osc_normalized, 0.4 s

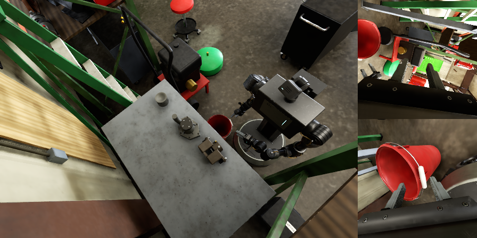R 80 -342 437, 54 -20 -82, -76 29 -58, 60. L 307 -117 822, 14 -96 -25, 4 -25 97, 45. Camera 792 135 2392, -11 -40 -91, -77 61 -18

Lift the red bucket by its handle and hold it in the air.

[-0.002, 0.001, -0.063, 0.000, 0.000, 0.000, -0.09, -0.001, -0.001, -0.059, 0.000, 0.000, 0.000, 0.18]
